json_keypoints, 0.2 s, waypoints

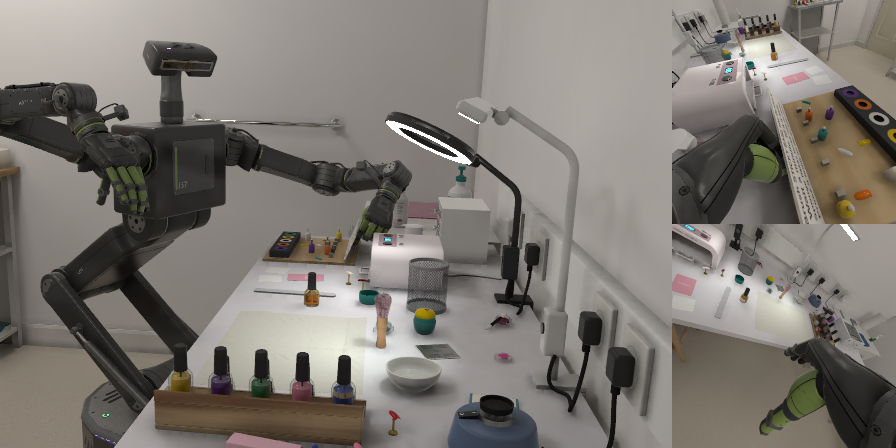R 343 -477 203, 0 0 -100, 100 0 0, 96, tips 15 -12 123, 21 106 124, 4 106 125, -13 107 122, -28 104 102. L 520 170 30, -43 -20 -88, -48 87 4, 0, tips 15 -38 125, 18 -49 125, 6 -44 74, -10 -40 65, -21 -39 59. Base. Camera 1367 -1400 455, -49 85 -21, 86 51 3
{"right": {"points": [342.6, -477.8, 323.2, 284.5, -477.5, 203.2, 400.5, -477.4, 203.1], "thumb": [14.9, -12.0, 123.1], "index": [21.1, 105.6, 124.2], "middle": [3.9, 106.3, 125.3], "ring": [-12.5, 106.7, 121.6], "little": [-28.2, 104.4, 102.2]}, "left": {"points": [571.6, 193.5, 135.6, 514.7, 178.4, 30.5, 524.4, 160.9, 29.7], "thumb": [15.0, -37.7, 124.8], "index": [17.5, -49.3, 124.9], "middle": [6.1, -44.0, 73.7], "ring": [-10.0, -40.3, 65.3], "little": [-21.3, -38.9, 59.5]}, "base": [0.0, 0.0, 0.000]}

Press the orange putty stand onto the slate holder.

{"right": {"points": [342.6, -477.6, 323.3, 284.5, -477.4, 203.4, 400.5, -477.4, 203.3]}, "left": {"points": [570.2, 192.2, 128.2, 512.9, 177.3, 23.3, 523.0, 159.0, 22.5], "thumb": [15.0, -40.7, 123.9], "index": [17.2, -51.0, 124.8], "middle": [6.1, -44.0, 74.0], "ring": [-10.2, -39.6, 66.6], "little": [-21.4, -38.9, 59.3]}, "base": [0.0, -0.1, 0.000]}
